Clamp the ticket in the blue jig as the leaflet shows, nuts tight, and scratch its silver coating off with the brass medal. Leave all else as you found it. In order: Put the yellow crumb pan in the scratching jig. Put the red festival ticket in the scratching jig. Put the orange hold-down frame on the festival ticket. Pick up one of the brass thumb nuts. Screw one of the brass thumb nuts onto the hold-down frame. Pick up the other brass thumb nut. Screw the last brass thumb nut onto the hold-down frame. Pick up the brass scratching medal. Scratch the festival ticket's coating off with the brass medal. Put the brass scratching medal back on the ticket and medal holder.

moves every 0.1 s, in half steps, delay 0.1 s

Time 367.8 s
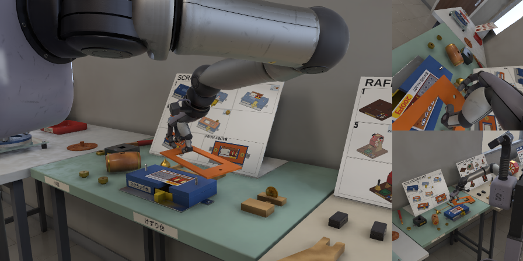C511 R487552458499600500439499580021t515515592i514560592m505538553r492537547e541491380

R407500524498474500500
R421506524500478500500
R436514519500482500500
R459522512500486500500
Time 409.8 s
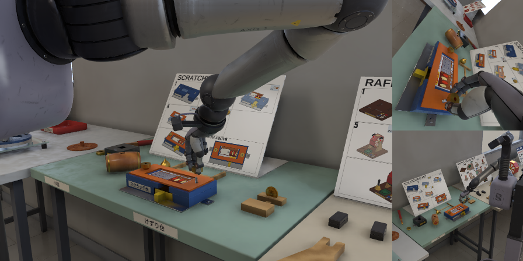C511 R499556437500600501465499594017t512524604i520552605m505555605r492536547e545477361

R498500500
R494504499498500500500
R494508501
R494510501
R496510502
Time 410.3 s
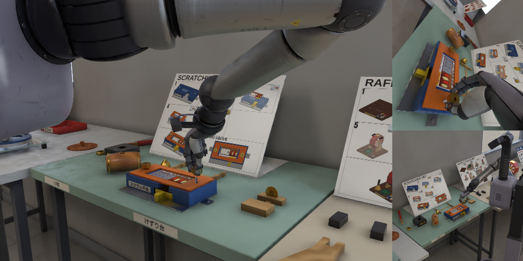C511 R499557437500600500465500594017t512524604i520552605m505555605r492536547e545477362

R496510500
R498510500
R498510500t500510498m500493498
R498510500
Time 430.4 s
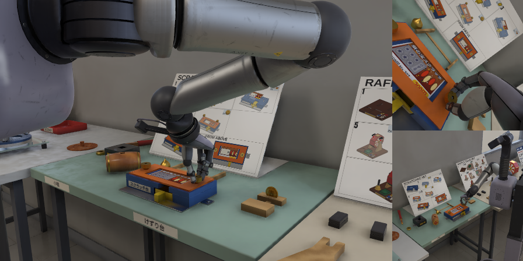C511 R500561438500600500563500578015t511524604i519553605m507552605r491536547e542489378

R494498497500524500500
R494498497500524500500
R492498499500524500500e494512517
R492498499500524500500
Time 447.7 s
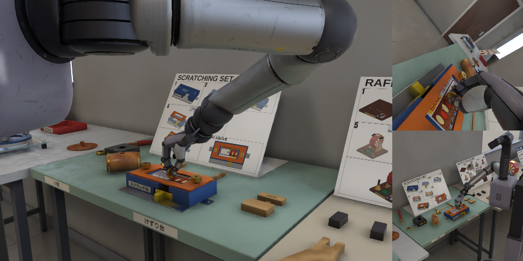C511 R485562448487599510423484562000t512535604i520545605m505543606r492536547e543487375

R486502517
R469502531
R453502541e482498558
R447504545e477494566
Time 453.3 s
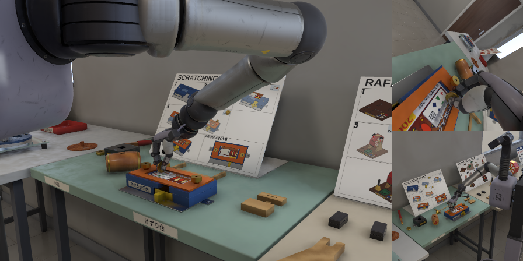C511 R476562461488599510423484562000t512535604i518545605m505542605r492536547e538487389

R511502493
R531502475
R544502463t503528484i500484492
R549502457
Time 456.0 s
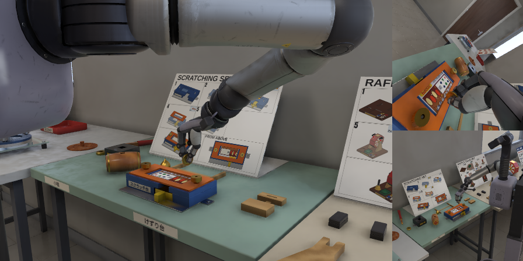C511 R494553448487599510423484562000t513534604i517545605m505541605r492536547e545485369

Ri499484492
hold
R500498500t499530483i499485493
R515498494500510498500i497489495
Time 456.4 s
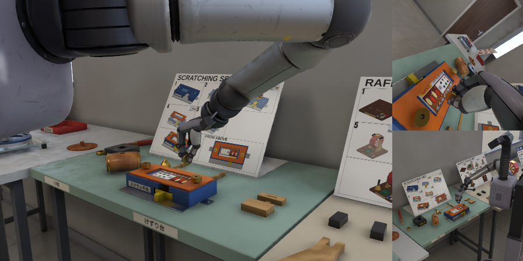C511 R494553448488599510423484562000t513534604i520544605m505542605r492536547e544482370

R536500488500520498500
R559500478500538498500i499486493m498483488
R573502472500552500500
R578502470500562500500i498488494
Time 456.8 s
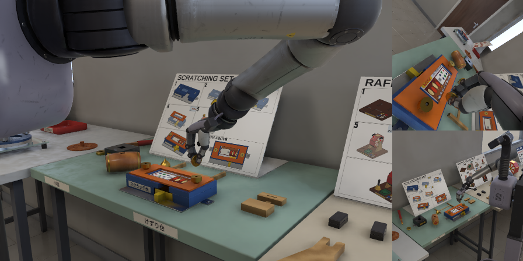C511 R501554446490599512433485573000t512534604i520544605m505542605r492536547e545481365

R578502470500568500500i497492497
R578502470500572500500
R577500472500574498500i498490495
R579500472500574498500e489522432
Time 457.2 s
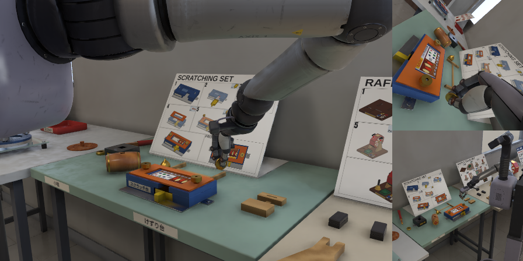C511 R513554442494599514461485591000t511534604i520544605m505543605r492536547e545481351

R581500473500576496500
R581500473500574498500t502530483i497493497m498481487
R579500474500572498500
R573506476500564498500
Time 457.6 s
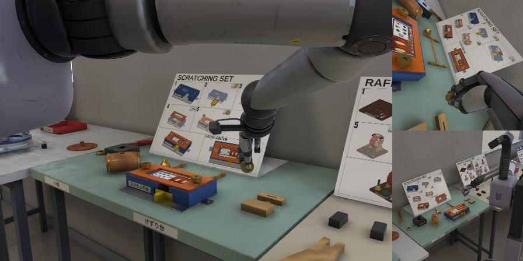C511 R529555436503599514509486599000t511534604i521543604m505543605r492536547e543485341

R565514479500558498500i497490495
R548530485500548498500
R529542491500540498500e512486539
R512546497498528498500e514476556
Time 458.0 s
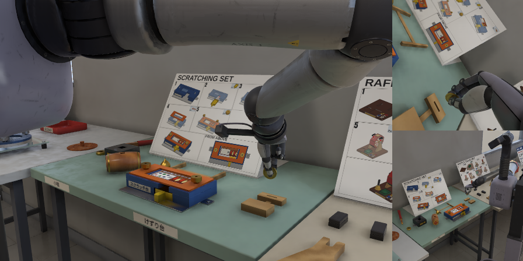C511 R540558433508599513540485590000t511534604i521543604m505543605r492536547e543486339

R502540498500518500500t503530483i497492496e511482547
R500526500500510498500e505498525
hold
Rt503530483i497490496
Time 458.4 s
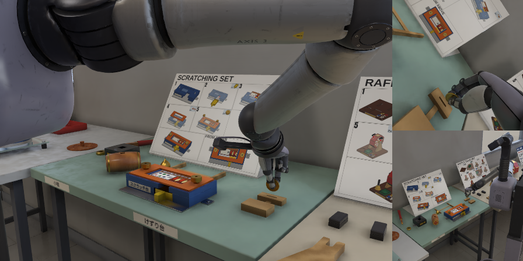C511 R541564433510599512549485586000t511534604i521544604m505543605r492536547e544483346

hold
R498500500
hold
hold
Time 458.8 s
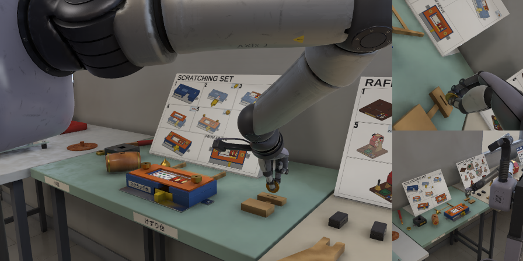C511 R541565432510599512550485585000t511534604i521543605m505543605r492536547e544484347

hold
Rt504530483
R498500500500504502500e500510496
R498502502498510504500e503500510
R498504504497514506500
R495506506497518506500
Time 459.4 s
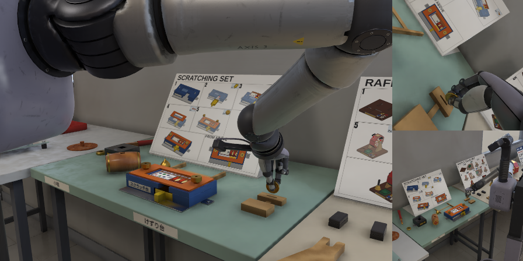C511 R541565432509599511552486584000t512534604i521543605m505543605r492536547e544484347

R496508504497518506500
R496510504500516504500
R498510502500512504500
R498512502500506502500t505530483i496490495
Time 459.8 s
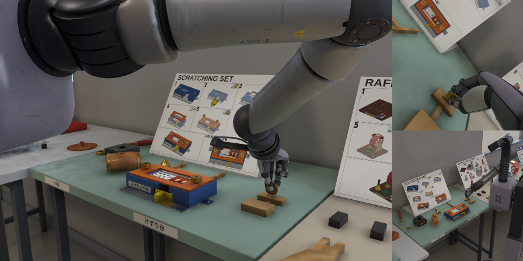C511 R541566433507599509560489579000t512534604i521543605m505543605r492536547e545482352

R498510500
R498498500
hold
hold
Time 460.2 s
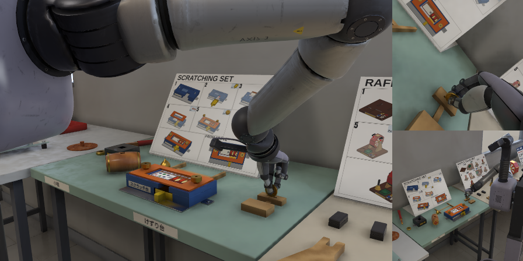C511 R540567433507599509563489577000t512534604i520544605m505543605r492536547e545481354

Ri496488494
hold
hold
Ri499484492m498483488
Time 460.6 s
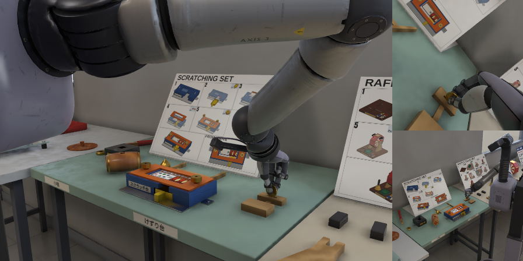C511 R540567433506599508563489577000t513534604i517545605m505541605r492536547e545481354

R498500502
R500502502
R502502504t501531482i497487494m498484489
R502502504
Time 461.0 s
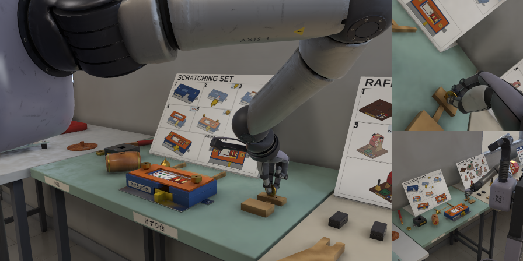C511 R540567433506599509562489577000t515534604i521544605m505541604r492536547e545481354

R503502506i495489495
R503502506
hold
R504502504t502530483i498486493
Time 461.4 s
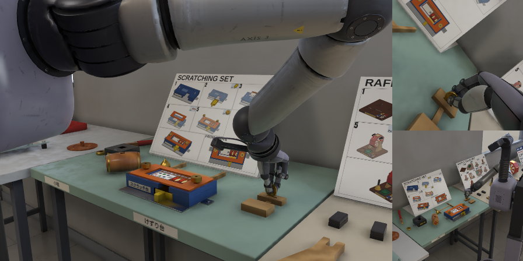C511 R541567434506599509562489577000t514535604i519545605m505542605r492536547e545481355

R502502500
R500504498t501529483i499483492
Ri501482491
R496506496
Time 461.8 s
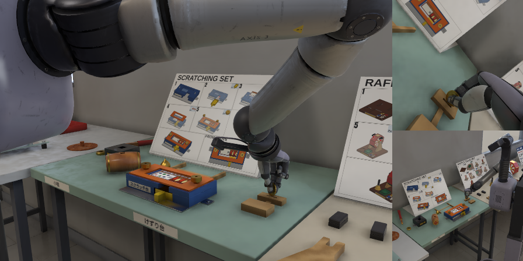C511 R541567434506599509562489577000t514536603i514545605m505541604r492536547e545481356

R496508496t498529484i497485493
hold
hold
R498508498
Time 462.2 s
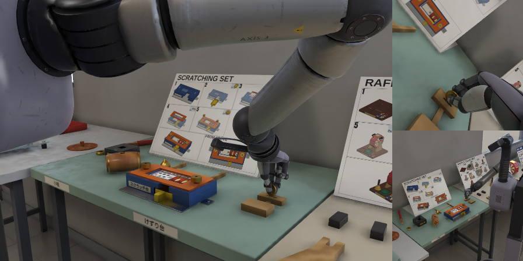C511 R541567434507599509562489577000t515535604i520545605m505541605r492536547e545481355

R500500502
hold
Rt497529483m498484489
hold
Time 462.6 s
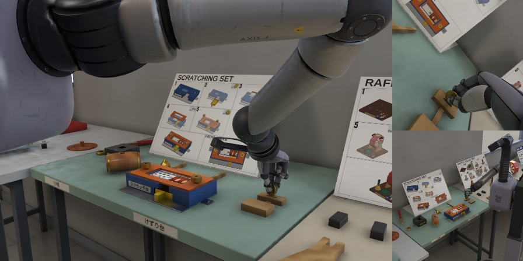C511 R541567434506599509562489577000t515535604i519545605m505541605r492536547e545481355

hold
hold
R500498498500492498500
R502494496500484496500
R502494496501474494500
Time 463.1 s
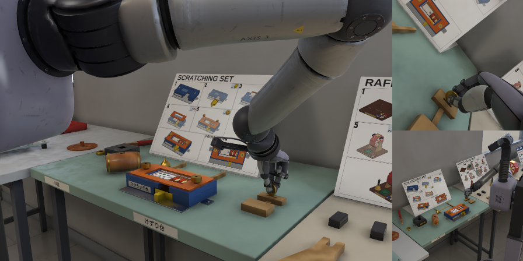C511 R541567434506599509562489578000t515535604i519545605m505541605r492536547e545481355

R500494496501470494500
R498498496499468494500
R498498496499468494500t496529483
R500500498500478496500
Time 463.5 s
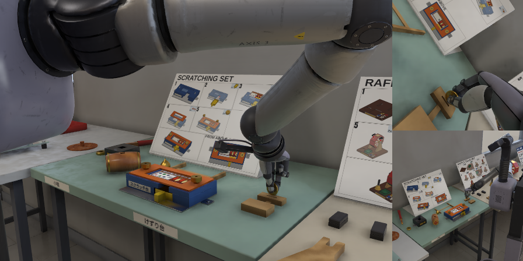C511 R542567433508599510548488587000t514535604i519545605m505541605r492536547e545483349

hold
hold
R498498500
hold
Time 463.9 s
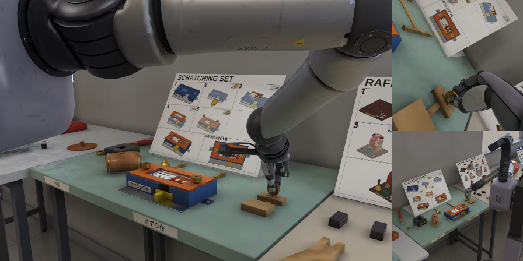C511 R542567433509599511539487591000t514535604i519545605m505541605r492536547e544485346

hold
hold
R498500502498498500500t495529483m498485490
R496504502498496502500
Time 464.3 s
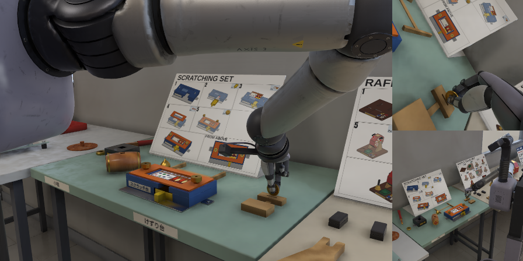C511 R542567433509599511539487591000t514535604i519545605m505541605r492536547e544485345

R496506502
R496508502498498502500
R498508502
R500508502
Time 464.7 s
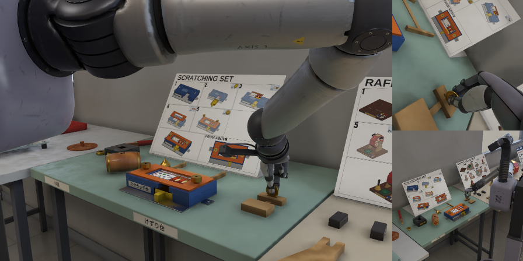C511 R541568433508599510538488592000t514535604i519545605m505542605r492536547e544484347

R500506500
hold
hold
Rt498522490i499488495m498488493
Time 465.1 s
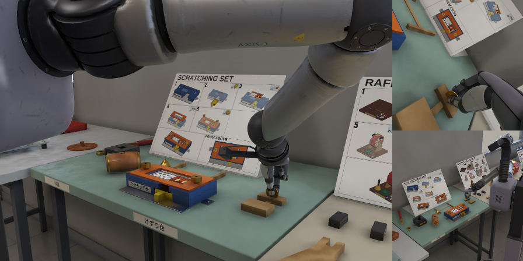C511 R541569433508599509537488592000t514535604i519545605m505542605r492536547e545483348

Rt498508497i500496499m499496498
Rt500499500i499501500m500501500
Rt499498500i499502500m500502500
Rt499497500i500503500m500503500
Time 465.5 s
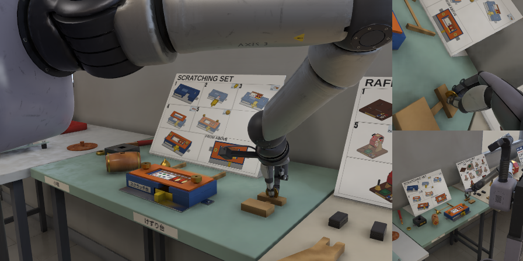C511 R541569433508599509537488592000t515534604i519546606m505543605r492536547e545484348

Rt499496500i500504500m500504500
Rt498486500i500513500m500514500r500499504
Rt498475500i500516500m500520500
Rt498468499i500518500m500521500r500499504
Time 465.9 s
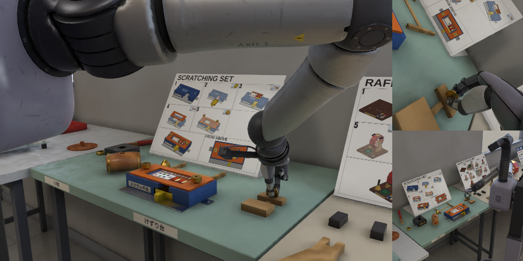C511 R541569433508599509537488592007t514530604i519552606m506549605r492535548e545484348

R498500502t499480499m500515500r500499505
Rt500495500i501507500
Rt500504501
Rr500500502
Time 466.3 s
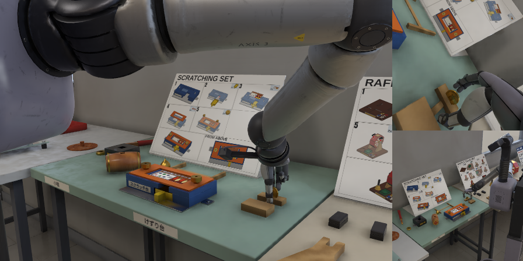C511 R541569433508599509537489592054t512503604i519569606m506570605r492534554e545483349

Rt500503500
R498496500e499508490
R500480500
R500460500500500498500
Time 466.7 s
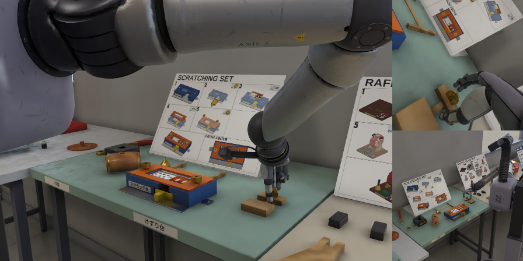C511 R541569433508599509537488592050t512508605i520571606m506571605r492534556e545484348

R498436502e480568425
R494422501500500500500e474582425
R494414499
R496416498
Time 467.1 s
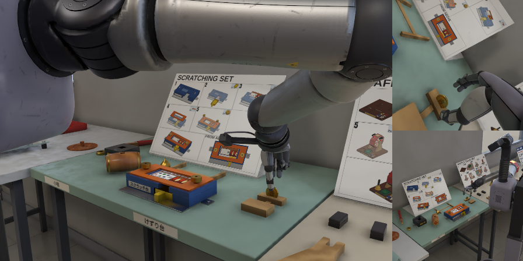C511 R542560433508599510538488592050t512508604i520571606m506571605r492534556e542493338

R498424498
R500434500
R500448502
R498460502
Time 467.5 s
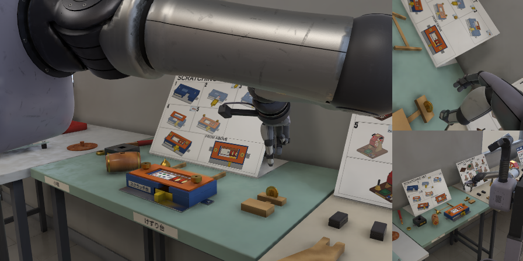C511 R541547433508599509538488592050t512508604i520571606m506571605r492534556e539499333

R498474502
hold
hold
hold
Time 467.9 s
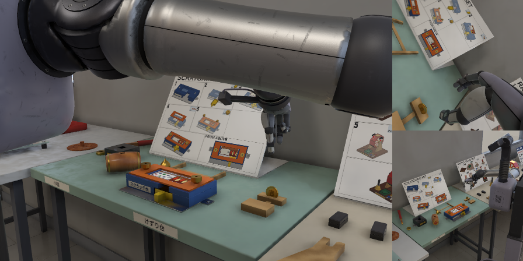C511 R541542433508599509538488592050t512508604i520571606m506571605r492534556e539499332

hold
hold
hold
R500500502
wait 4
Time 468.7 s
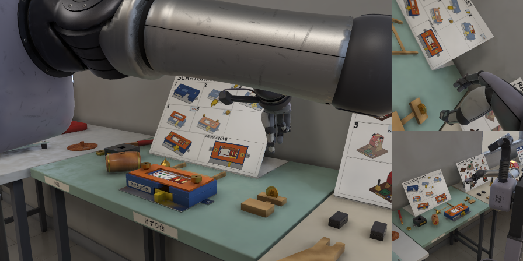C511 R542542433508599509538488592050t512508604i520571606m506571605r492534556e539499333

hold
hold
hold
hold
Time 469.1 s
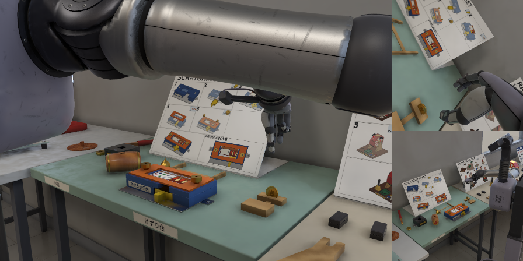C511 R542542433508599509538488592050t512508604i520571606m506571605r492534556e539499333

hold
hold
hold
hold
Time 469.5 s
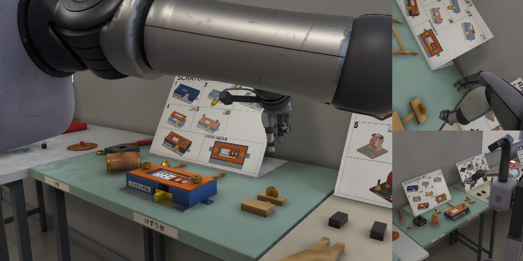C511 R542542433508599509538488592050t512508604i520571606m506571605r492534556e539499333

done
